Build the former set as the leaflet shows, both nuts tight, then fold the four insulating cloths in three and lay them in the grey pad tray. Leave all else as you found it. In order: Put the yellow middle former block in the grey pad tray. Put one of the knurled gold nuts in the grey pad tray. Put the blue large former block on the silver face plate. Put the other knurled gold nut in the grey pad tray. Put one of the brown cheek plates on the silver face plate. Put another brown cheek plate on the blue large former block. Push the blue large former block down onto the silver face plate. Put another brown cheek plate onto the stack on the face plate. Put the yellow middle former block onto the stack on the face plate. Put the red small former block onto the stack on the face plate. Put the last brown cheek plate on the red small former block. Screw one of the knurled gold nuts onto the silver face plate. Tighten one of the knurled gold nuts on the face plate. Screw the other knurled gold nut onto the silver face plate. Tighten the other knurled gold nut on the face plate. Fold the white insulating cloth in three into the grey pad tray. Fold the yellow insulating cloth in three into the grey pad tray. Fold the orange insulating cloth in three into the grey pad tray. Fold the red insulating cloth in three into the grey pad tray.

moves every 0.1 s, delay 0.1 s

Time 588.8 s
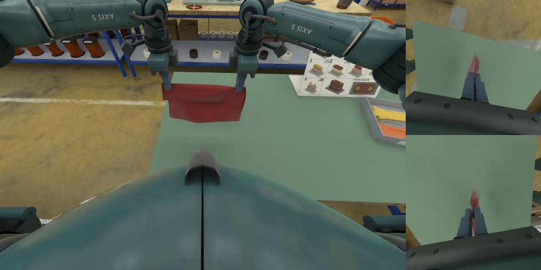C555 R530586356500600500496500400007e588535307 L470587358500600500504500600002e415523308 E500555

R500500500
hold
hold
hold
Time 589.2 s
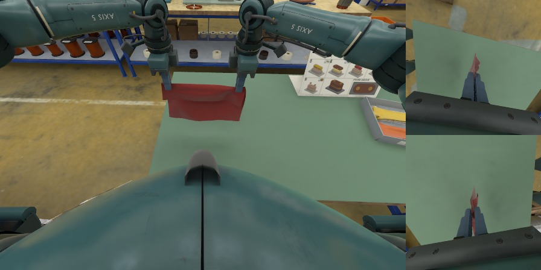C555 R530586356500600500496500400007e588535307 L470587359500600500504500600002e415523308 E500555

hold
hold
hold
hold
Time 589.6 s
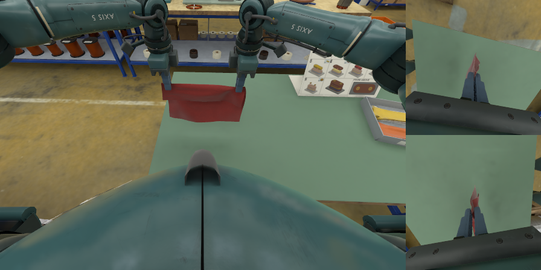C555 R530586356500600500496500400007e588534307 L470587359500600500504500600002e415523308 E500555

hold
hold
hold
hold
